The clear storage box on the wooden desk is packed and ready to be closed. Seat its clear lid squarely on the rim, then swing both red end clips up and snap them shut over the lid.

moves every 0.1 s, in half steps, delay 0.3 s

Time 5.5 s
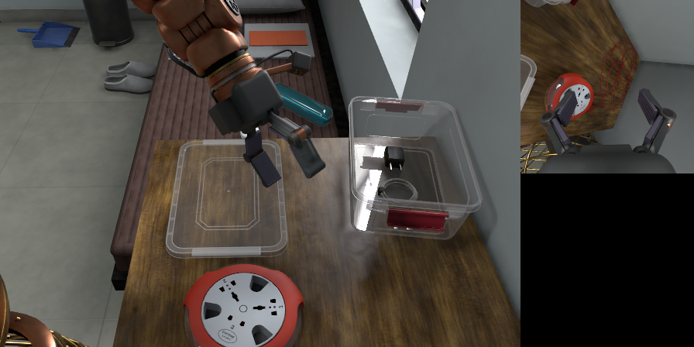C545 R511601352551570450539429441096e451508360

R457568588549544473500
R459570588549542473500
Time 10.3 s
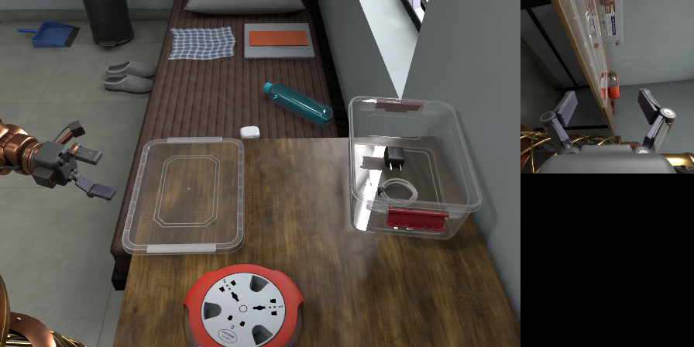C545 R429651400596503471501400493096e353589422

R502498499
R502500499
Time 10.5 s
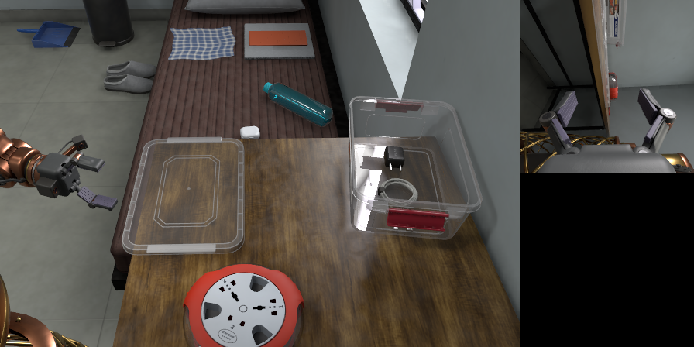C545 R429656400596499471499400500096e352599422

hold
R502500499500500500460
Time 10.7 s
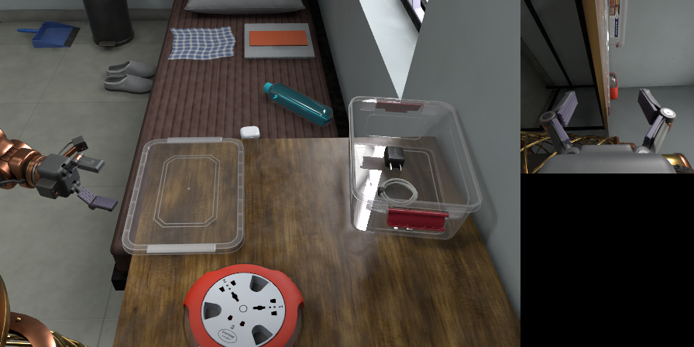C545 R429656400596500471500400500096e352599422

R516500500500500500460
R533500499500500500460
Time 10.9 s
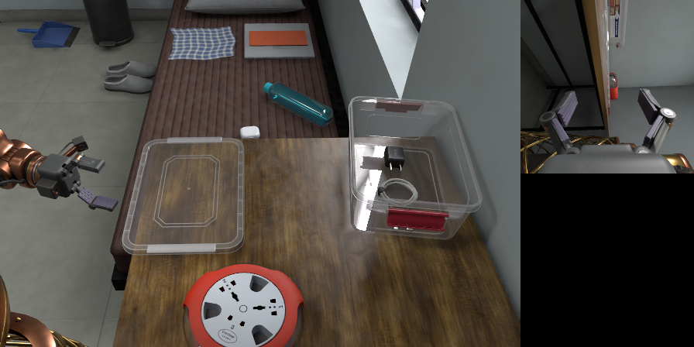C545 R429656400596500471500400500096e352599422

R537500500500500500460
R531500500500498500460
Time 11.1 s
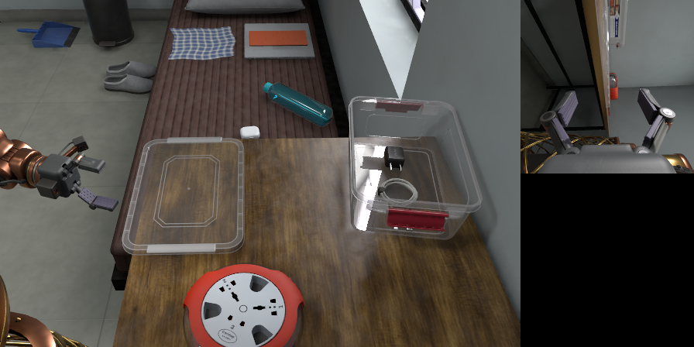C545 R429656400596500471500400500093e352599422

R523500500501498502460
R515500500501500502460
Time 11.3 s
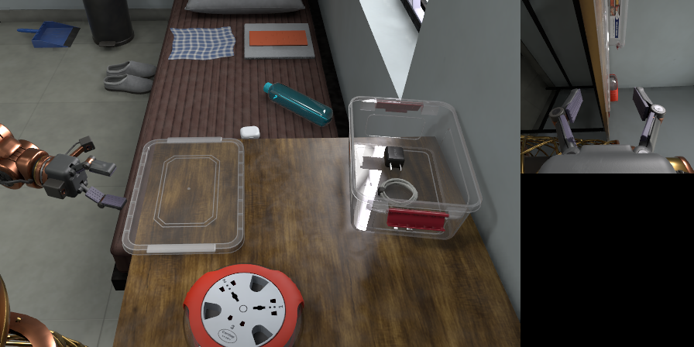C545 R434656399596500471500400500078e355599423

R509502502500500500460
R502502501500500500462
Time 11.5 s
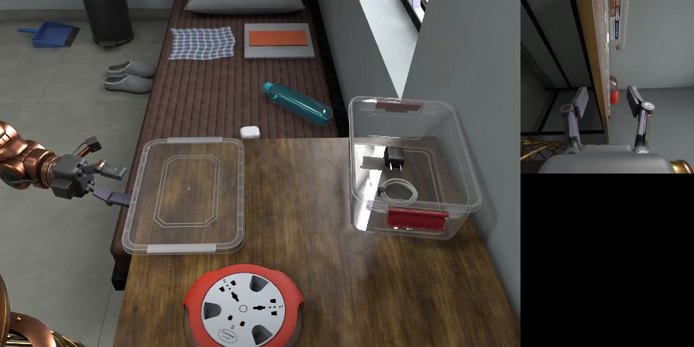C545 R437656399596500472500400500060e359600423

hold
hold
